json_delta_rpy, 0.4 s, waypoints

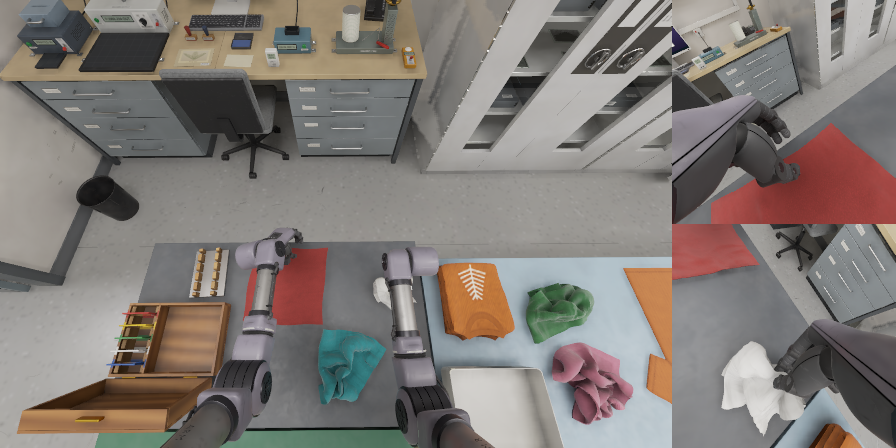R 408 -203 880, -38 -13 -92, 86 31 -40, 0, tips 13 35 125, 21 49 125, 5 50 126, -12 43 55, -28 40 51. L 527 128 862, -8 -28 -96, -97 25 1, 40, tips 15 -19 124, 23 -74 125, 5 -74 125, -11 -40 67, -27 -38 59. Base. Camera 220 -2 1737, 41 -1 -91, -3 -100 0

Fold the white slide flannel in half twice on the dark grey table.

{"right": {"position": {"x": 29.1, "y": 10.2, "z": -26.6}, "rotation": {"roll": -1.7, "pitch": 4.1, "yaw": 0.0}, "thumb": {"thumb_x": 5.2, "thumb_y": 32.6, "thumb_z": -14.1}, "index": {"index_x": -0.9, "index_y": -16.0, "index_z": -7.6}, "middle": {"middle_x": 0.0, "middle_y": -15.6, "middle_z": -9.4}, "ring": {"ring_x": 0.2, "ring_y": -0.8, "ring_z": 0.7}, "little": {"little_x": 0.4, "little_y": -0.8, "little_z": 0.7}}, "left": {"position": {"x": -0.1, "y": -0.2, "z": -0.1}, "thumb": {"thumb_x": -0.1, "thumb_y": -0.2, "thumb_z": 0.0}, "index": {"index_x": 0.1, "index_y": -0.1, "index_z": 0.0}, "middle": {"middle_x": 0.0, "middle_y": 0.1, "middle_z": 0.0}, "ring": {"ring_x": 0.0, "ring_y": 0.7, "ring_z": -0.6}, "little": {"little_x": 0.2, "little_y": 0.0, "little_z": 0.1}}, "base": {"forward": -0.1, "left": -0.3, "turn_left": 0.0}}
